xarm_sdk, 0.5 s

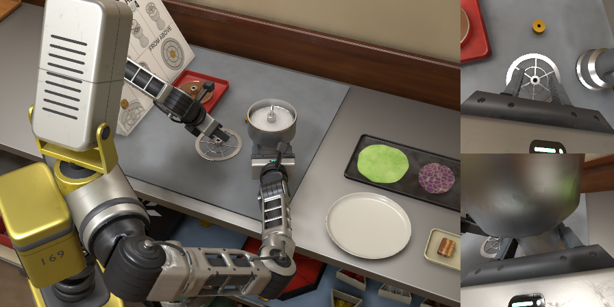R 552 159 82, 47 87 -17, 88 -48 0, 74. L 465 300 57, 55 10 -83, 18 -98 0, 50. Base. Camera -73 -859 1250, 31 63 -71, 88 -47 -3
right.set_servo_cartesian([551.9, 158.6, 82.4, -179.4, -80.0, 61.0])
right.set_gripper_position(574)
left.set_servo_cartesian([464.7, 300.0, 57.4, -179.9, -34.3, 10.4])
left.set_gripper_position(390)
base.move(0.0, 0.0, 0.0)

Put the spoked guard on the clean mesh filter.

right.set_servo_cartesian([552.3, 158.7, 82.6, -179.4, -80.0, 61.0])
right.set_gripper_position(498)
left.set_servo_cartesian([465.0, 300.1, 35.4, -179.9, -34.2, 10.3])
base.move(-0.2, 0.0, 0.0)
